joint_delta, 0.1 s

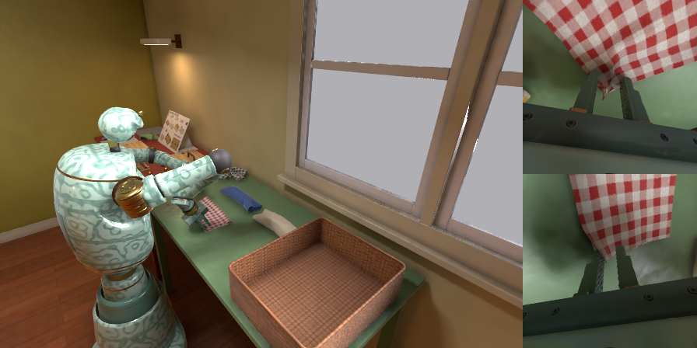R joints 118 12 -139 138 -161 80 27, 378 -112 28, 48 0 -88, 88 1 48, 18. L joints 76 38 -84 118 106 -112 -109, 406 136 22, 0 2 -100, -70 -72 -1, 30. Torso joints 282. Base. Camera -78 -1149 819, 55 72 -43, 80 -61 0

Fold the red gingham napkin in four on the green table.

R523520534530564492488503 L542509504518550489541500 B500500500
